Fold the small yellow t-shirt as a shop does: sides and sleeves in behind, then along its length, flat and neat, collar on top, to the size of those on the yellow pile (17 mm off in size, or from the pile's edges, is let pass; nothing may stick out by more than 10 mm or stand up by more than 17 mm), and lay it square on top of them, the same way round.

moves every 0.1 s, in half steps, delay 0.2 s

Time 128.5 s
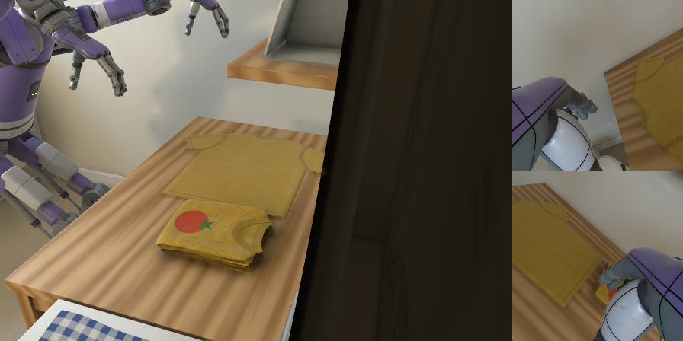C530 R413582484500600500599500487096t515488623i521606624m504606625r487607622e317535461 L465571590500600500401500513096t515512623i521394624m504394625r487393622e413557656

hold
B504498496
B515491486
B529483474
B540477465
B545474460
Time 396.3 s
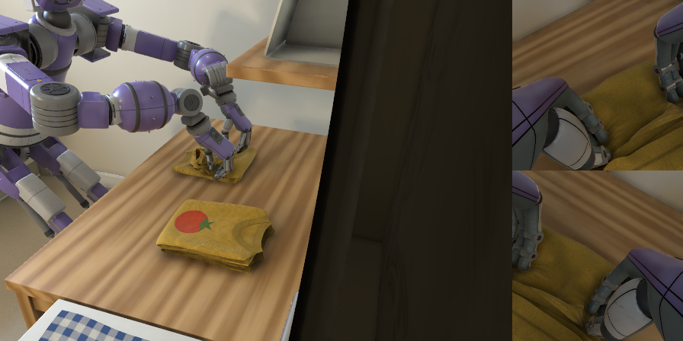C530 R478645504482595524595523481009t515535624i521558625m504559625r487560622e400586457 L487645532473596489409478534010t515466624i521441626m504441625r487440622e447597615

R496504499t500474499i500532498m500529499r500515500 L494504502500500500500t500519500i499471498m501471499r501475498
R494506500499500498500t500470497i500534496m500531497r500519500e496494493 L494506502499500496500t500521500i499468497m501467498r501473497
R494508500499500496500t500479499i499535495m500532496r500516501 L494508502496500495500t500520500i499468495m500466496r501472496e499500515
R493510498499500496500t500486500i499534493m500532495r500520500 L495510504496500495500t500519500i499469494m500466495r501472495
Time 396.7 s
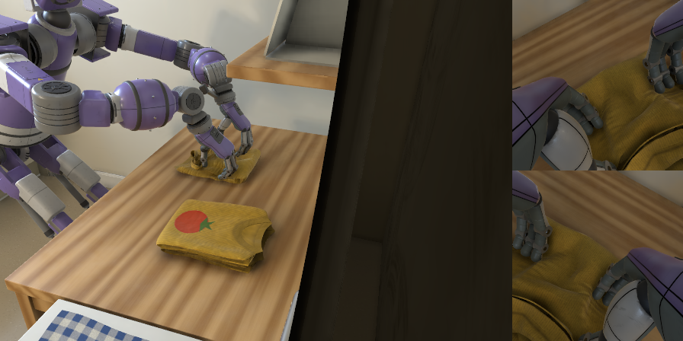C530 R477644505481595524595524481063t515508624i521586623m504586623r487578622e400585457 L486644532473596489409479535059t515487625i521413624m505413623r489412620e447597616

R494510500499500496500t501489500i499530491m500527495r500520500 L495510504499500496500t500517499i499476493m500470493r500481497
R494510500t500492500m500521497 L494508502499500496500t500512499m499477495r498497503
R494510500500500500500i500506497m500514499r500513499 L495508504499500498500m499487498
R492510501499500498500i500498501m499506501r499511498 L495506504499500498500i500503501m499494500r498509506
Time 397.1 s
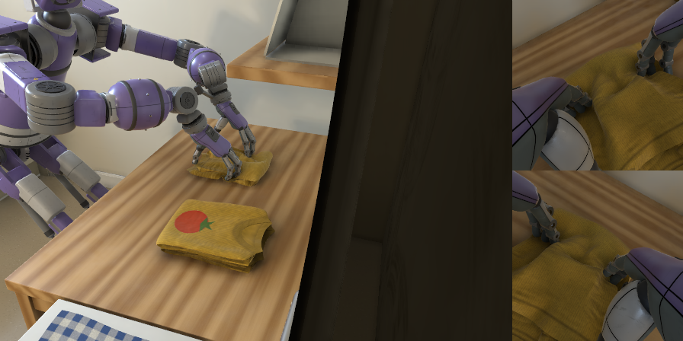C530 R476644505485596523596519481096t516491623i520623615m505619618r488600622e398585455 L484644533479597487408484535096t515509624i520380617m505378617r489385616e446597619

R492508501i501490506m499499503r499509498 L492504502499500498500i500507504m499501503r499510505
R492508501500500500500i501487508m499493505 L492504502i500511505m498508504r500510504
R492506501500500500500i501485508m499488506 L492504502500500500500i500514507m499513506r500509503
R490506501500500500500i500483507m499484506r499499500 L493504504500500500500i500517506m499516506r500507502
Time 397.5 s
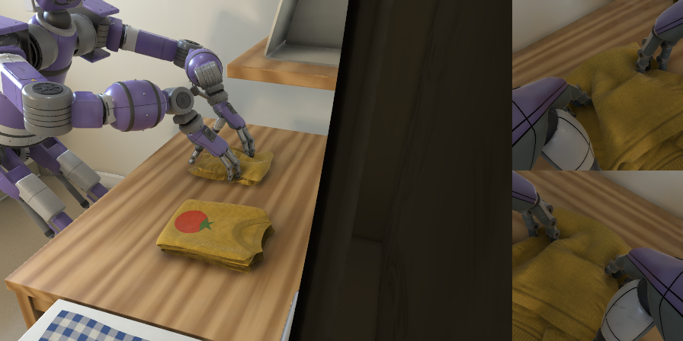C530 R475645505488597522597516481096t515489623i521618618m505625619r488610620e397585454 L483645533481597486407487535096t515512623i520384619m504374619r487393622e446597621

R490508501i500484505m499483505r500496501 L493506504500500500500i500517506m499516506r500504501
R490508501501500502500i500486504m499485504r500495501 L493506504500500500500i501515504m499515504r500501500
R490508501501500502500i501490503m499487503 L490506503i501511503m499514503r500499499
R490508501501500502500i501492502m499489502 L490508503501500502500i501508502m499512502r500497499
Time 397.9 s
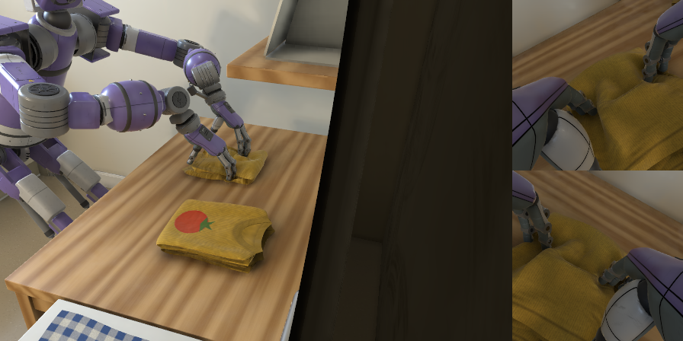C530 R474644505491597522597513481096t515489623i521601625m505610625r487608621e395586452 L482644534484598485407490535096t515511623i520402626m504389625r487400624e445598623

R490510501501500502500i500494501 L490508503501500502500r500496498
R490510501501500502500 L490508503501500502500r500496499
R490508501501500502500m498496501 L490508503501500502500i500501500
R490508503500502500500 L493508504501500502500i500499500
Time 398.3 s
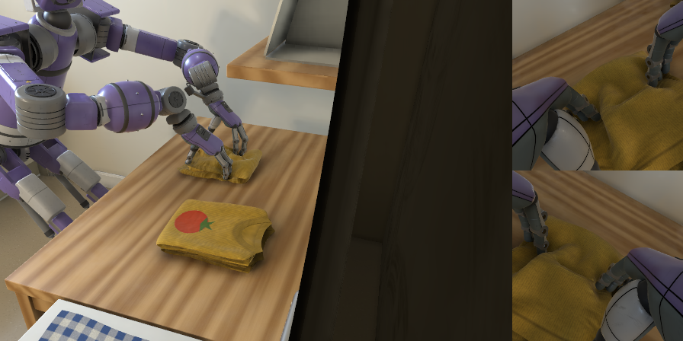C530 R472645506493597522597512481095t515489623i521595627m505603626r487606621e394586451 L481644534485598484407491535094t515511623i521408628m504397626r487396622e445598624

R490508503m498498501 L493508504501500502500i500498499m499503500
R490508501501500502500m499499500 L491506505501500502500i500497499
R490508501m499499500 L490506503501500502500i500497499
R492508501501500502500m499500500 L492506502m499502500
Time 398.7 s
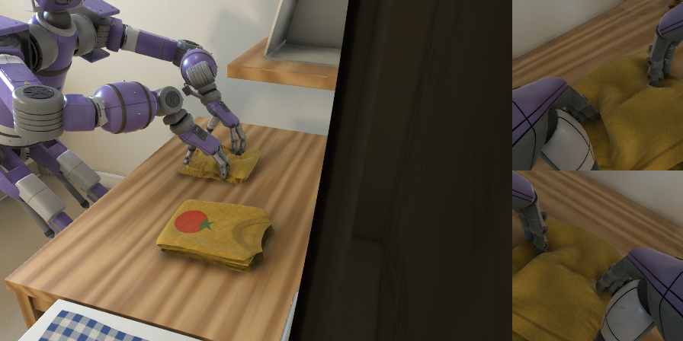C530 R471645506495598521597510480095t515489623i521595627m504602626r487606621e393586451 L479644535486598484407493536095t515511623i521406627m504397626r487395622e444598625

R492506501500500500500i500498501 L492506502500500500500
R490506501m499500500 L493506504i499499500m500501501r501499500
R490506501i500497501m499500500 L491506505
R492506501500500500500 L492504502r501500499
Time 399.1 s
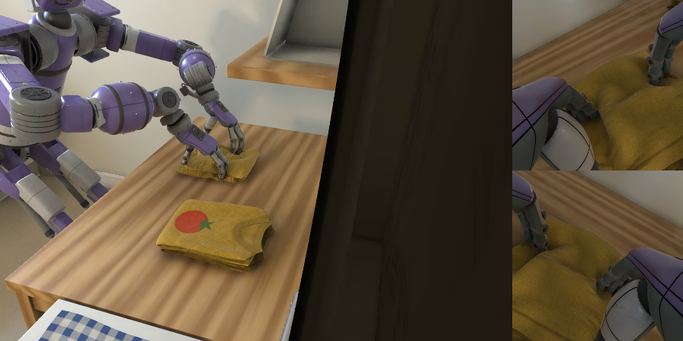C530 R470645506496598521598508480096t515489623i521595627m504604626r487606621e392587450 L478644535487598483407494536096t515511623i521404626m503396625r487394622e444599626

R492506501i500498500m500501500 L492504502i500501500
R492506501i500499500 L492506502500500500500m500503500
R492506501500500500500 L491506505
R490506503i501500500 L491504505
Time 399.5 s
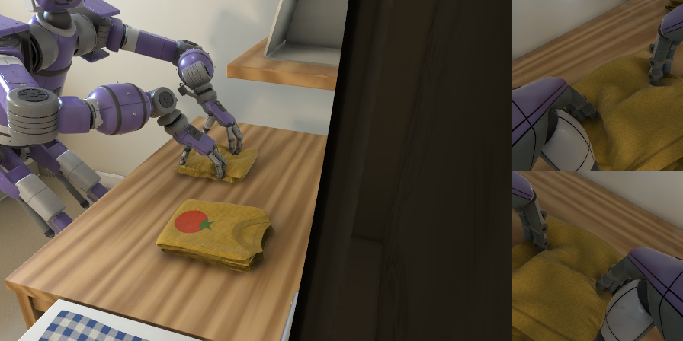C530 R468645507497598521598507480096t515489623i520596627m504605625r487606621e391587449 L477645536488598483407495536096t515511623i520404626m504395626r488394621e443599627

R490504503 L492504502r499500501
L494504502
R496506499500500500500i500499500 Li500501500
hold
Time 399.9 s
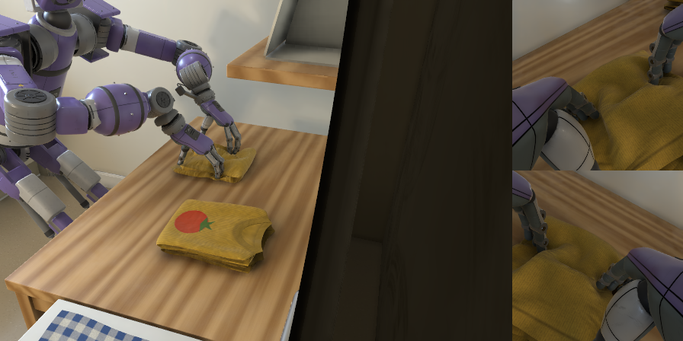C530 R467645507498598521598506480096t515489623i521597626m504606625r487606621e390587449 L476645536488598483407495536096t515511623i521404626m504395625r487394622e443599628

L498504501500500500500i500502501m500502501
R498504501 Li500502501
L498504501
Ri500498501 Lm500502500
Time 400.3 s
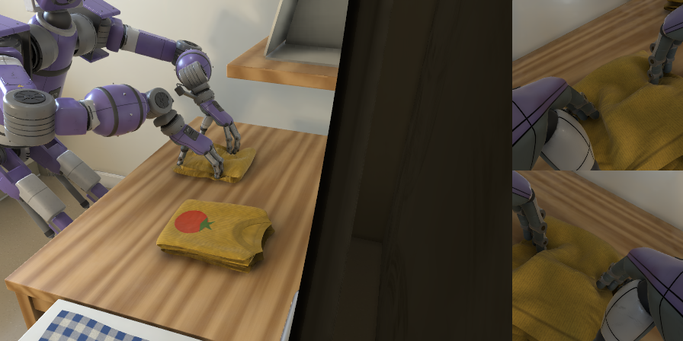C530 R467645507499598521598505480096t515489623i521598626m504606625r487606621e389588448 L475645536489598483407496536096t515511623i521404627m504395625r487394622e443600628

Ri500497501
Li500501500m500501500
Li500500499
Ri500499500
R498502501m499498501 L498502501i500499500
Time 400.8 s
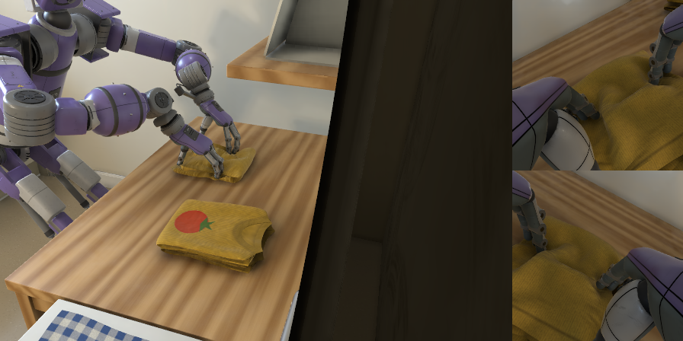C530 R467645507499598521598505480096t515489623i521597627m504606625r487606621e389588448 L475645536489598483407496536096t515511623i521405627m504395625r487394622e443600628

R498498501 L498498501i500501501
R498492501i500499500 L498492501501500504500i499502501
R498486501 L498486501
R498478501501500502500 L498480501
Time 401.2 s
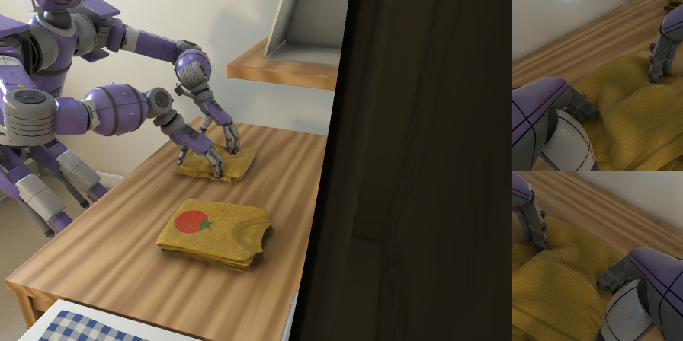C530 R466645507498598521598506480096t515489623i521597626m504605626r487606621e389587448 L475644536489598483407495536096t515511623i521403627m504394625r487394622e443599628

R498474501i500505499m501501499e501480497 L498476501503500501500i501495499
R498474501501500502500i500508498 L498474501i501491498m500499500
R498478501 L498476501501500502500i501491498
R498480501i500504499 L498480501
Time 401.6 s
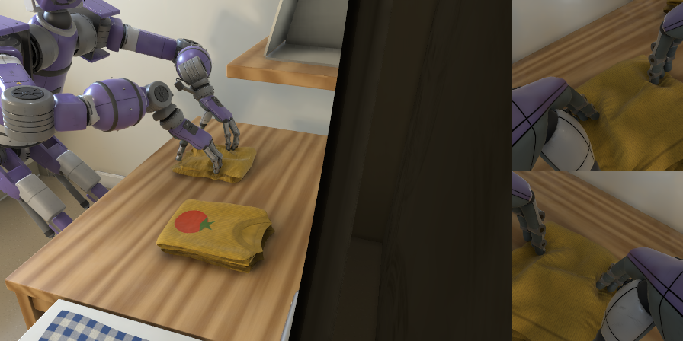C530 R466640507498598521598507480096t515489623i521599626m504604626r487606621e390584448 L475640537487598484407493536096t515511623i520402626m504396626r487394622e444597628

R500484500 L498486501501500502500
R500490500501500502500 L500490500
hold
hold
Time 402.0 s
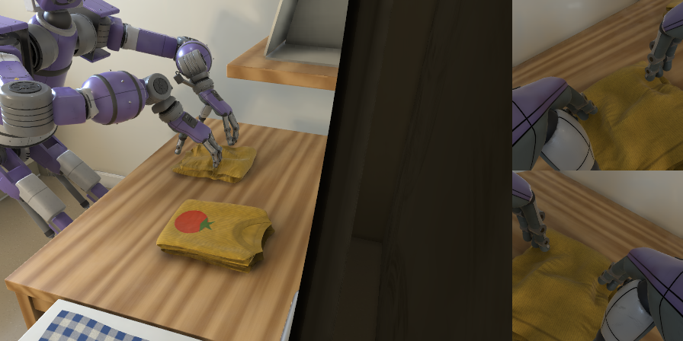C530 R466636507497598521598507480096t515489623i521605624m504605625r487606621e390582448 L474636537486598484407492535096t515511623i521396625m504395626r487394622e444595628

hold
R503498497t500508501i500494501m500495500r500494500 L504498499t500491501i500505501m500504500r500504500e502492499
R507494496498500501500t500514501i500488501m500489500r500489500 L508496498t500485501i500510501m500510500r500510500
R512490492t500514500i500487500m500488500r500487500 L514492498t500485501i500513501m500511500r500511500
R518488490t500511500i500489500m500488500r500487500 L520488498501500502500t500488500i500511500m500511500r500511500
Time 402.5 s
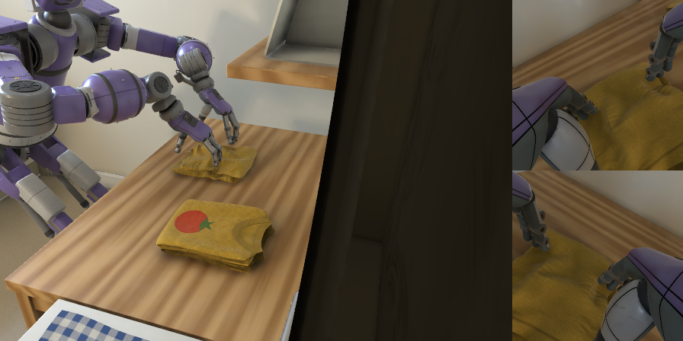C530 R466636507496598521598508480094t515493624i521601625m504603625r487603621e390582448 L475635537486598484407492535094t515507624i521399625m504397626r487396622e445594627

R523484486t500511500i500489500m500488500r500487500 L526484496503500501500t500488500i500510500m500512500r500511500
R527482485499500503500t500514500i500488500m500488500r500487500 L528484495t500486500i500509500m500512500r500511500
R527484485t500513500i500489500m500488500r500488500 L530486495t500486500i500510500m500512500r500511500
R527486487t500511500i500489500m500488500r500488500 L530486495503500501500t500489500i500510500m500512500r500511500
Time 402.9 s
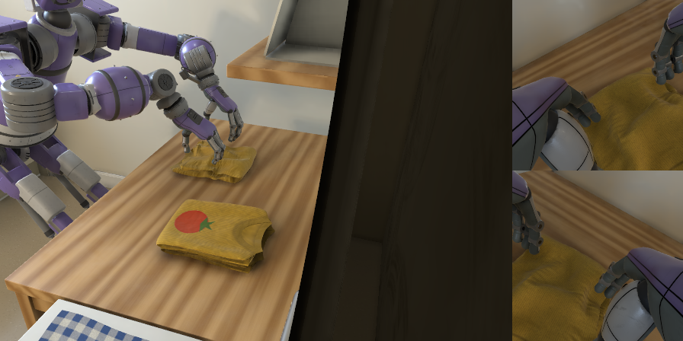C530 R470633504496598521598509480063t515509624i521585626m504587625r487586621e392580449 L479632536485598485407491535063t515490624i521413626m504412626r487411622e446592625

R527490487498500501500t500509500i500490500m500488500r500490500 L529488493t500492500i500511500m500512500r500512500
R526492490t500506499i500495499m500498500r500495500 L525492494t500499500i500506500m500505500r500511500
R524496490t500499500i500498500m500499500r500499500 L523498493t500498500i500507500m500506500r500506500
R521500493501500502500t500499500i500499500m500499500r500499500 L523500493t500498499i500504499m500502499r500503500
